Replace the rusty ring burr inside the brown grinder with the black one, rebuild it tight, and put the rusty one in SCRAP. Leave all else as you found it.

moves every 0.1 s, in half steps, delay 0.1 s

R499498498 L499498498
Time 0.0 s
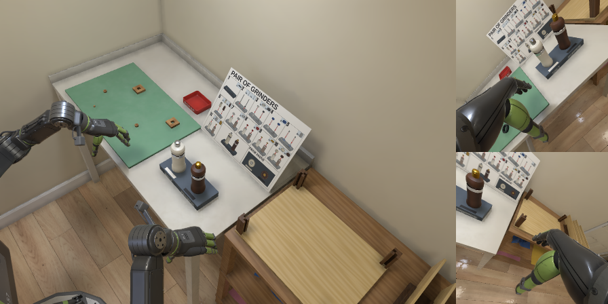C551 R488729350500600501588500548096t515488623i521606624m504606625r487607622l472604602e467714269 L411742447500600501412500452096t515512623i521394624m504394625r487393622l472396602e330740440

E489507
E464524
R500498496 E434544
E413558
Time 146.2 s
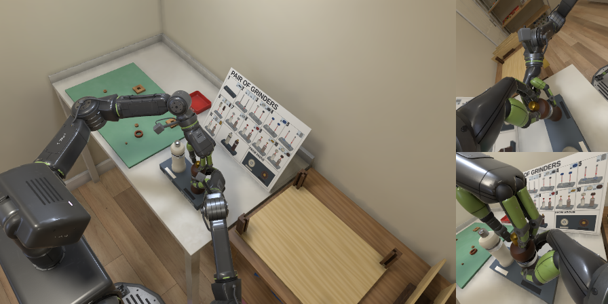C551 R491753428440561552565500576041t516517624i524573626m506573625r490543556l478542551e514754313 L488735429499600501416499554027t515474625i524433626m506432625r490458558l478459552e396700450

L497496494500410497500t500500499l500501503
L499498496500410500500i500501500l500500503e490456493
L500496497500408500500r500500502l500500502
L501496496501406499500r500500502e530446479
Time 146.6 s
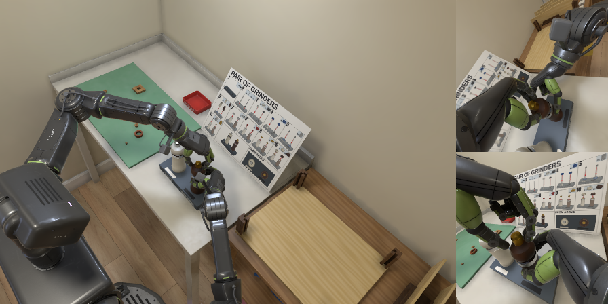C551 R491753428440561552565500576041t516517624i524573626m506573625r490543556l478542551e514754314 L488735428499600500401499489029t515475624i524431626m506432625r490459563l478460557e392691449

L500498494501404499500l501501502
L501496496500398500500r500500502e566454467
L501498496500392500500
L501498496501388499500e591468451
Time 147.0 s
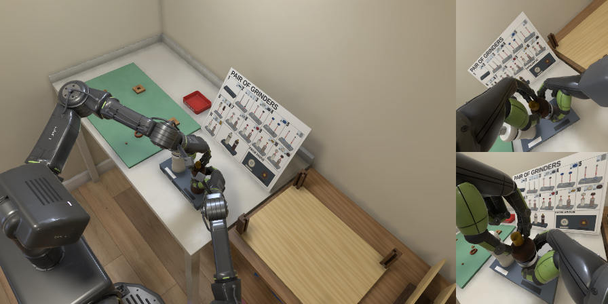C551 R491753428440561552565500576041t516517624i524573626m506573625r490543556l478542551e514754314 L488735428500600499433500426029t515475624i524431626m506432625r490460566l479461559e404681442

L500498497501388501500
L500498497501388501500e592482440
L500500497500388500500e585480432
L500496497500388500500e578480428
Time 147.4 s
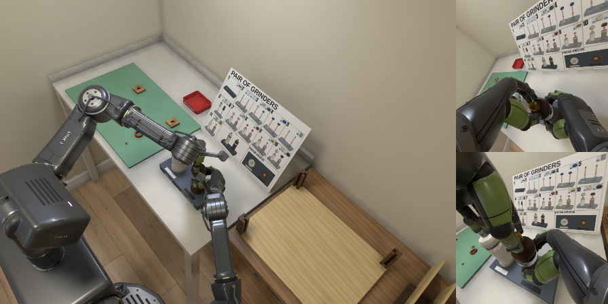C551 R491753427440561552565500576041t516517624i524573626m506573625r490543556l478542551e514754314 L489735428500600500508500400029t515475624i524431626m506432625r490460566l479461559e423677430

L499496496500390500500e571490429
L500496497500406500500e558504445
L499496499500426500500
L497498500500450500500
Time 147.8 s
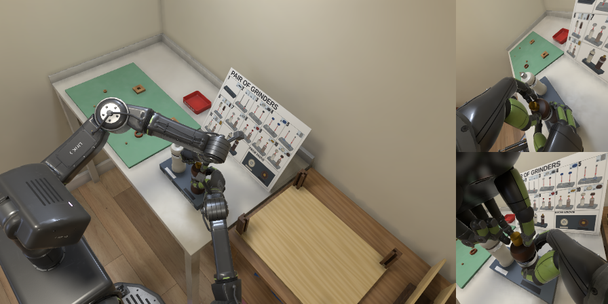C551 R491753427440561552565500576041t516517624i524573626m506573625r490543556l478542551e514754314 L489735427500600500573500432029t515475624i524431626m506432625r490460566l479461559e434677419

L497500500500470500500e516512488
L499498499501486499500
hold
hold
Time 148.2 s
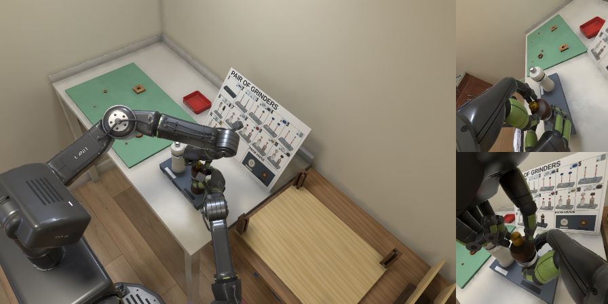C551 R491753427440561552565500576041t516517624i524573626m506573625r490543556l478542551e514754313 L489735427500600500585500448029t515475624i524431626m506432625r490460566l479461559e436678417

hold
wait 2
L496498499
L494498500
hold
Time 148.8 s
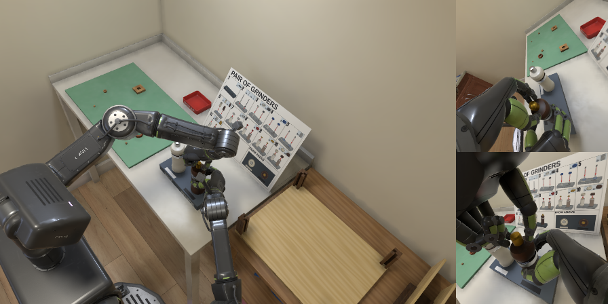C551 R491753427440561552565500576041t516517624i524573626m506573625r490543556l478542551e514754313 L489735427500600500585500447029t515475624i524431626m506432625r490460566l479461559e436678417

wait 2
L499498499500502500500t500496500i500506500m500505500
L499496499500504500500
L497496500500508500500t500496501i500507500m500505500
L497498500500516500500t500497501i500507500m500505500
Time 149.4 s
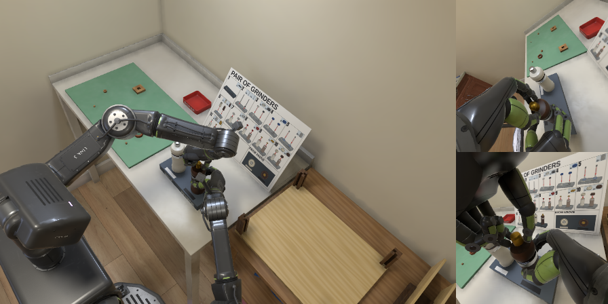C551 R491753427440561552565500576041t516517624i524573626m506573625r490543556l478542551e514754313 L489735427500600500584500446020t515472624i524437626m506436625r490460566l479461559e436677418

L497498500500532500500t500496500i500507500m500505500
L496498499499550501500t500494500i500507500m500505500
L496498499499576501500t500494498i499504498m500501499r500500499e460470522
L496498499500598500500t501488496i498505497m500503497r500500497l500500498
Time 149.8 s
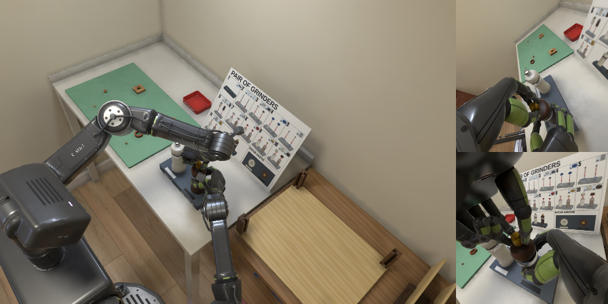C551 R491753427440561552565500576041t516517624i524573626m506573625r490543556l478542551e514754313 L489735428499600500565500424014t515470625i525442627m506441626r490460566l479461559e430673421

L496498499500606500500t501482494i498508496m500506496
L496498499499610501500i498509497m500507497r500500497l501500497e421482548
L497498500499610501500r500500497
L496498499500608500500l501499497
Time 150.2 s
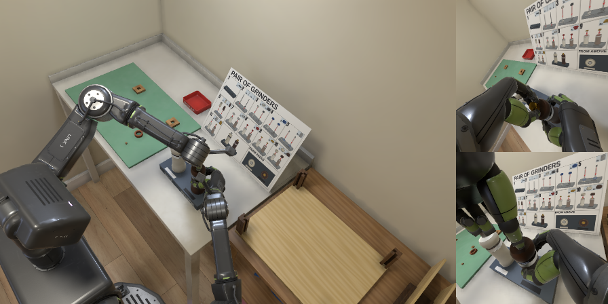C551 R491753427440561552565500576041t516517624i524573626m506573625r490543556l478542551e514754313 L488735427499600500491500400012t516468624i524442626m507440625r491460563l479461557e414669431

L496498499500608500500r499500497e413522556
L497498500499608501500
L497498500499604501500r500500497l500500498
L499498501499598499500e437546538
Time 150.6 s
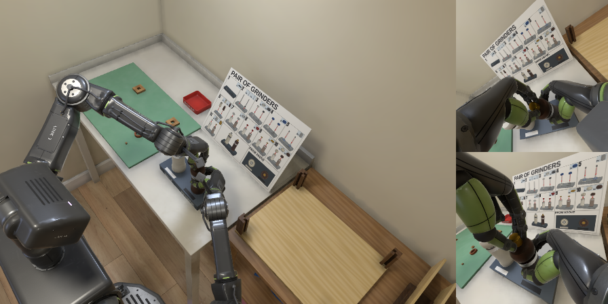C551 R491753427440561552565500576041t516517624i524573626m506573625r490543556l478542551e514754313 L488735427499600500422499437012t515468624i524442626m507440625r490460560l479460554e397676442

L499498501499592499500
L499498501497586500500r500499498l500499499
L501498501497584500500e492564524
L503498500499588501500e514586523
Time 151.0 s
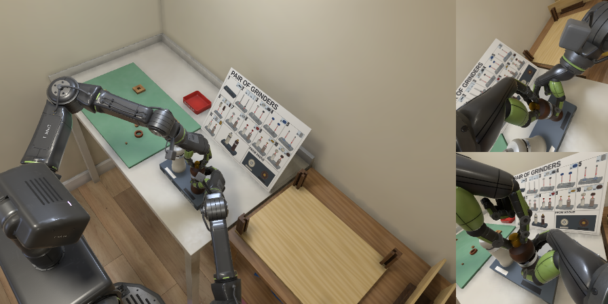C551 R491753428440561552565500576041t516517624i524573626m507573625r490543556l478542551e514754314 L488735428500600501400500500012t515468624i524442626m507440625r490459557l479460552e390687448

L501498499499590501500r499499499l500499499e538596516
L500500497499596501500e557588504
L500498497499604501500
L500498497500596500500
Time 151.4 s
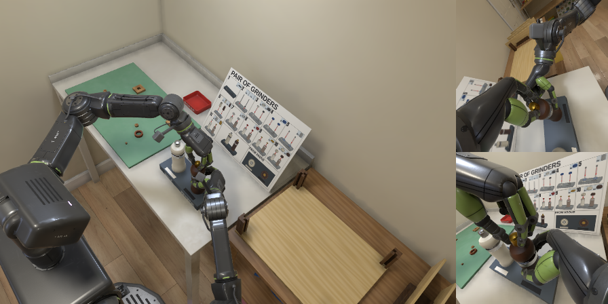C551 R491753428440561552565500576041t516517624i524573626m507573625r490543556l478542551e514754314 L488735428500600500423500563012t515468624i524442626m507440625r490458556l478458551e401703449

L500498497500576500500
L500498497500552500500
L500498497500532500500
L499496499501516501500
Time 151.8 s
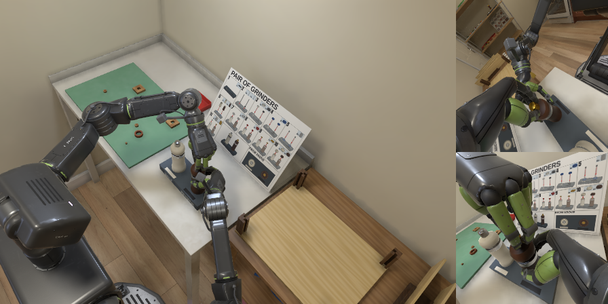C551 R491753427440561552565500576041t516517624i524573626m506573625r490543556l478542551e514754314 L489735428500600499463501593012t515468624i524442626m507440625r490458556l478458551e412705445

hold
hold
L499498499501496499500t501486496r500499500
L500498497501488499500t500494498i499504499m500503499
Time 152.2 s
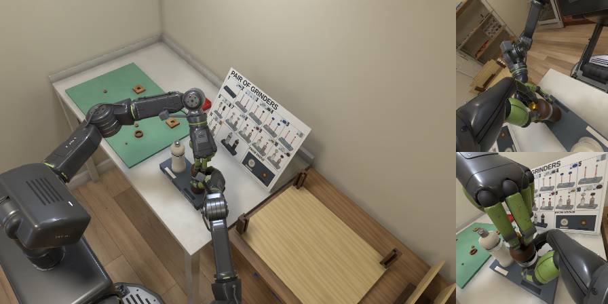C551 R491753428440561552565500576041t516517624i524573626m506573625r490543556l478542551e514754314 L489735428500600500467500594012t515468624i524442626m507440625r490458556l478458551e413705445

L499498499500470500500t500501500i500499500m500499500r500501500
L499498499500450500500t500502500i500497500m500497500r500501500e456494518
L497500500500422500500t501504500i500495500m500496500
L496500499501402499500t501507500i500489500m500493500r500501502l500501501
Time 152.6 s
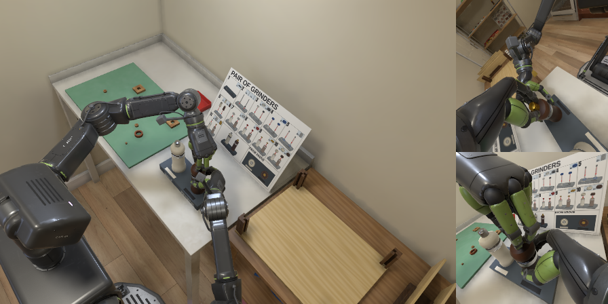C551 R491753428440561552565500576041t516517624i524573626m506573625r490543556l478542551e514754314 L489735428500600500441499581017t515470624i524440626m507437625r490459556l478458551e403704448

L496498499501400499500t500504500i500490499m500495500r500501506l501502505e430468514
L497496497500404497500i499494499r500501505l500501504
L499496496499408499500i499500500l500501503e470454498
L500498494499410499500r500500502l500500502
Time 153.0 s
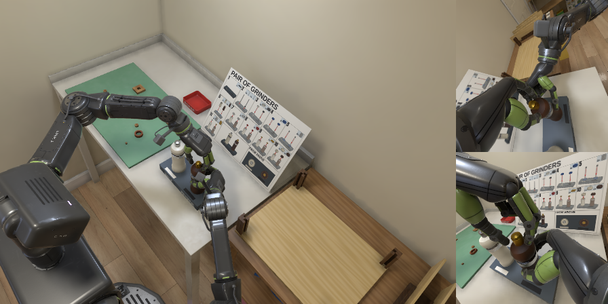C551 R491753428440561552565500576041t516517624i524573626m506573625r490543556l478542551e514754313 L488735429500600501402500522029t515475624i524430625m507432625r490460561l478460555e392696450

L500496494501410499500i500502500r500500502
L499498496500408500500r500500502l501500502e527452482
L500496497500404500500r500500502
L500496497501398499500r500500502l500500502e566454467
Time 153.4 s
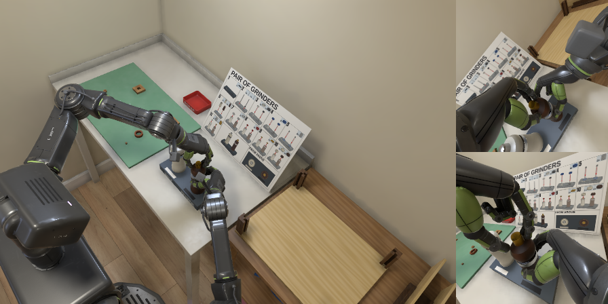C551 R491753428440561552565500576041t516517624i524573626m506573625r490543556l478542551e514754314 L488735428500600500410499457028t515475624i524432625m507432625r490460564l479460557e396687447

L501498496501390499500r500500502
L501496496500388500500e593468452
L501496496501388501500l501501501
L499498496501388501500e593474435
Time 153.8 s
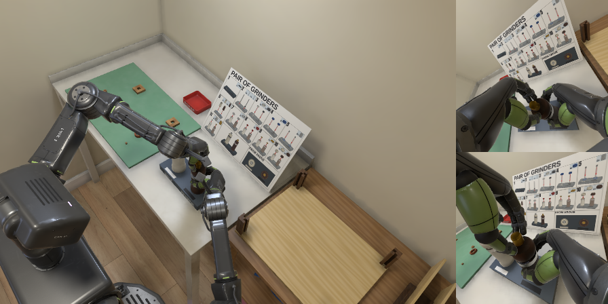C551 R491753428440561552565500576041t516517624i524573626m506573625r490543556l478542551e514754314 L488735428500600499467500405028t515475624i524432625m507432625r490460566l478460559e414680437

L499500496500388500500e582464424
L500496497500388500500e575478428
L500494497500390500500e571496435
L499498499500406500500e558506447
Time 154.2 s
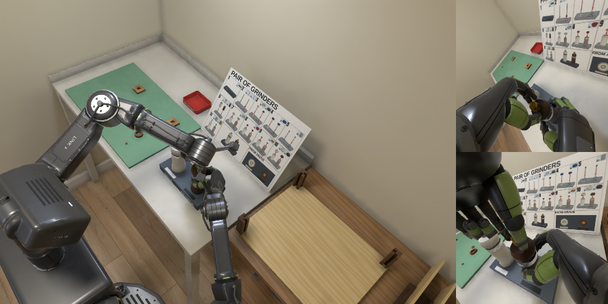C551 R491753427440561552565500576041t516517624i524573626m506573625r490543556l478542551e514754314 L489735427500600500547500412028t515475624i524432625m507432625r490460566l479461560e430675423

L499498499501428499500e540506458
L499498499501452499500
L499496499500470500500
L497498500500486500500
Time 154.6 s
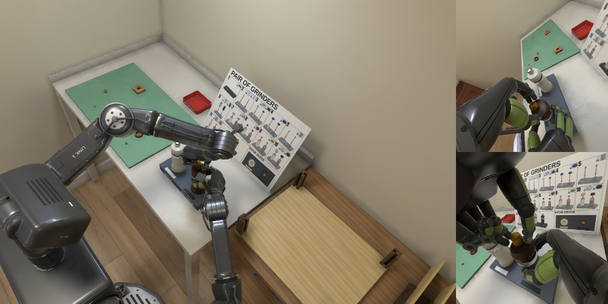C551 R491753427440561552565500576041t516517624i524573626m506573625r490543556l478542551e514754314 L489735427500600500583500444028t515475624i524432625m507432625r490460566l479461560e436677417

hold
L499498499500500500500
hold
hold
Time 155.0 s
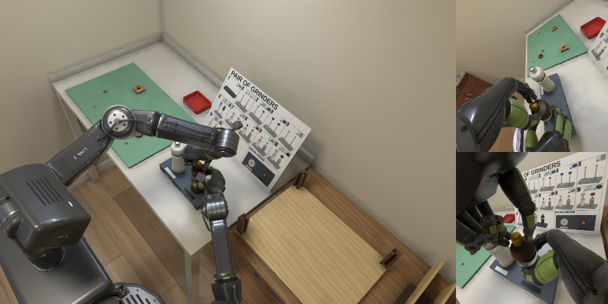C551 R491753427440561552565500576041t516517624i524573626m506573625r490543556l478542551e514754314 L489735428500600500585500448028t515475624i524432625m507432625r490460566l479461560e436677417

L497498497499502499500t500496500i500503500m500503500
L497498497499504499500t500495500i500505500m500505500
L497498500500510500500t500495500i500505500m500505500
L497498500500516500500t500495500i500505500m500505500
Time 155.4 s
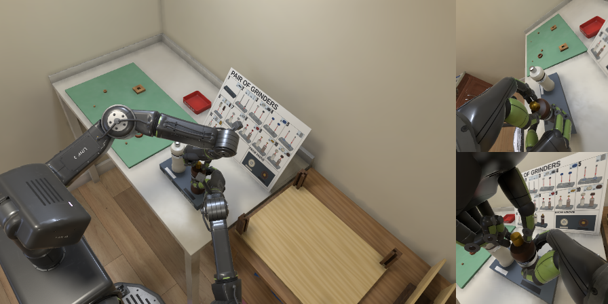C551 R491753427440561552565500576041t516517624i524573626m506573625r490543556l478542551e514754314 L489735427500600499584500446021t515471624i524435625m507436625r490460566l479461560e436677417

L497498500500530500500t500496500i500505500m500505500
L497498500500550500500t499500500i500505500m500505500e476476509
L496498499500576500500t500496499i500502499m500501499
L496498499500598500500t501489496i499504498m499502498r500499498l500499498
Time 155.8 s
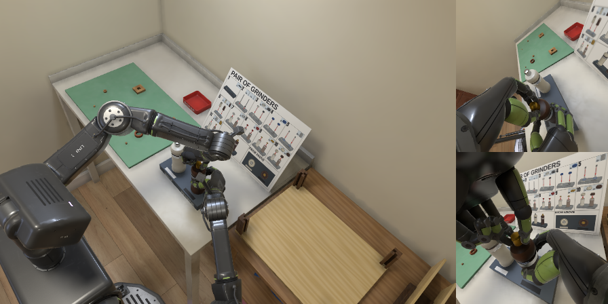C551 R491753427440561552565500576041t516517624i524573626m506573625r490543556l478542551e514754314 L489735427500600500565500424015t515470625i524439626m507441625r490460566l479461560e430672420

L496498499501608501500t501483495i499506498m499503498r500500497l500500497e433472543
L496498501501608501500t501484495i498508497m500505498r500500497l501500497
L497498500499608501500i498509497m500505498r500500497l501500497
L496498499499610501500i498510497r500500497e413508556
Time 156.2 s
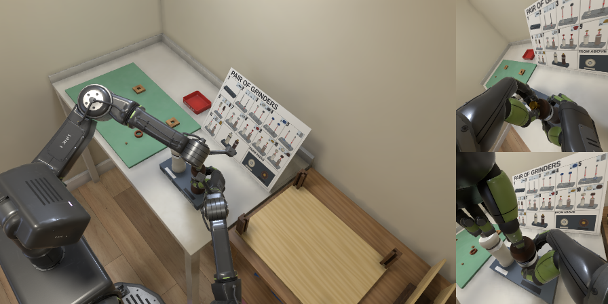C551 R491753427440561552565500576041t516517624i524573626m506573625r490543556l478542551e514754313 L488735427500600500491500400012t516467624i524438625m506441624r490460563l479461557e414669431

L496498499499610501500r500500497l500500498
L497498500499608501500r500500497l500500498
L499498501499602499500e424544548
L499500501499598499500r500499497l500499498
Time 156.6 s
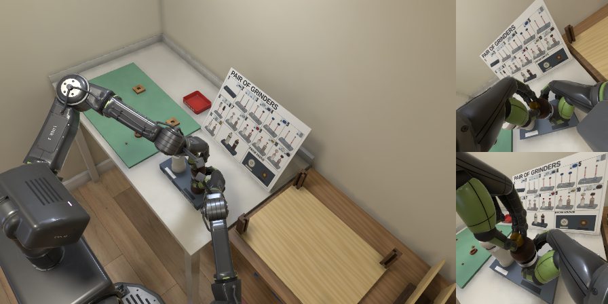C551 R491753427440561552565500576041t516517624i524573626m506573625r490543556l478542551e514754313 L488735428499600500422499437012t516467624i524438626m506441624r490460559l479461554e397675441

L497500500499592501500
L499498501499586501500
L500500500497584500500r499499499l500499499
L501500499497586500500e514584523
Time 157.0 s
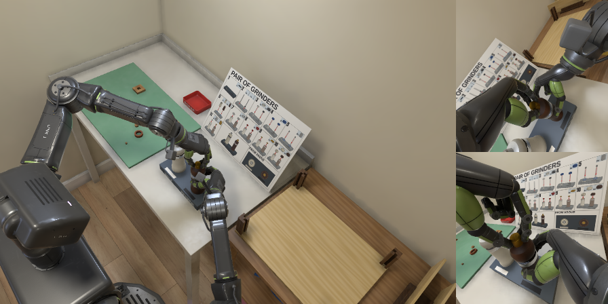C551 R491753427440561552565500576041t516517624i524573626m506573625r490543556l478542551e514754313 L488735428499600501400499500012t516467624i524438626m506441624r490459557l479460552e390686447

L501500499500590500500e535602519
L501500499500598500500t500486496r500498499l500499499e558592505
L501500499499606501500
L500500497499596501500
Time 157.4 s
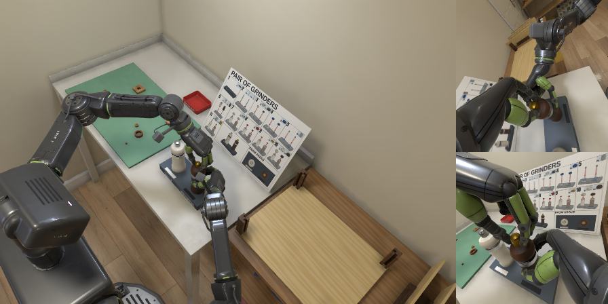C551 R491753428440561552565500576041t516517624i524573626m507573625r490543556l478542551e514754314 L488735429500600500422500563012t515467624i524439626m506441624r490457556l478458551e401703449

L500498494501576501500
L499498496503554500500
L500498497500534500500
L499498499500516500500
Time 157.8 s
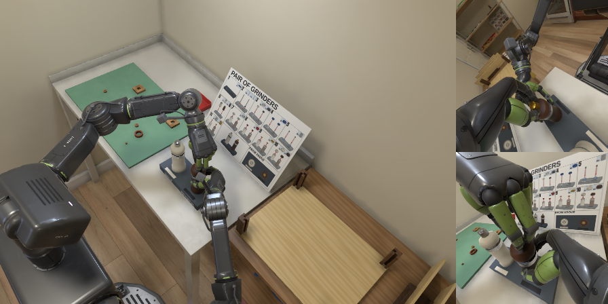C551 R491753427440561552565500576041t516517624i524573626m506573625r490543556l478542551e514754314 L489735428500600500463500593012t515467624i524439626m506441624r490457556l478458551e412705445

hold
hold
hold
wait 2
L500498497
